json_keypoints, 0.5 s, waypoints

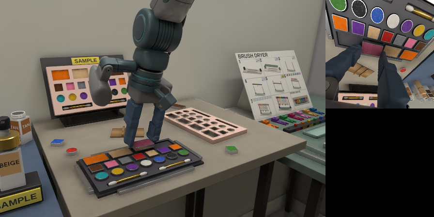R 492 -115 37, 25 3 -97, 40 90 13, 47. Base. Camera 132 315 291, 51 -80 -31, -84 -55 2
{"arm": {"points": [462.8, -118.8, 153.0, 479.0, -145.3, 32.4, 505.9, -85.1, 41.1]}, "base": [0.0, 0.0, 0.000]}

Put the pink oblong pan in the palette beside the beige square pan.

{"arm": {"points": [462.7, -119.3, 145.7, 480.1, -143.5, 25.5, 504.7, -88.3, 33.4]}}
